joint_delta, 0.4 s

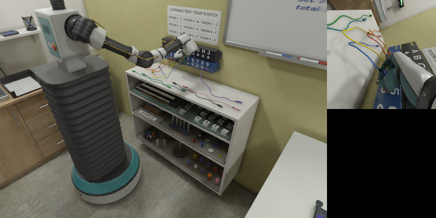R joints 47 22 58 64 -90 -109, 626 -288 955, 48 14 -87, -9 99 11, 1, tips 19 35 107, 18 57 108, 7 45 62, -10 43 55, -22 42 50. Torso joints 408. Base. Camera -459 -1155 1549, 58 57 -58, 68 -73 -3

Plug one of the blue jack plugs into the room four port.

R503500497499499500499t500508495i502492495m500500499r500501500l501499501 B500500500
